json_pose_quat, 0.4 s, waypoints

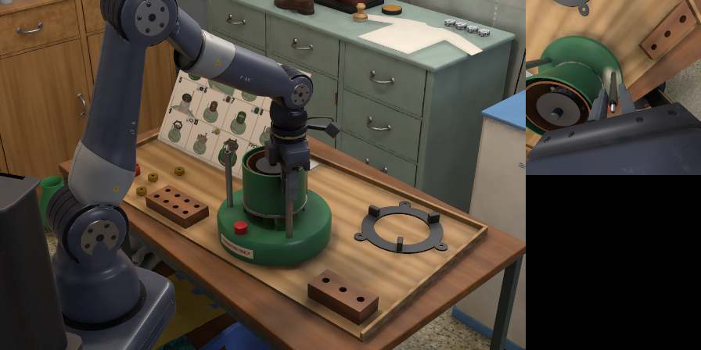R 374 -259 180, 1 0 -100, -82 -58 0, 22. Base. Camera -803 -616 946, 81 28 -51, 32 -95 -2
{"arm": {"position": [0.374, -0.259, 0.180], "rotation": [0.000, -0.888, 0.460, -0.003], "gripper": 0.022}, "base": [0.000, 0.000, 0.000]}

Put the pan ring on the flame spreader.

{"arm": {"position": [0.374, -0.260, 0.219], "rotation": [0.000, -0.890, 0.456, -0.002]}}
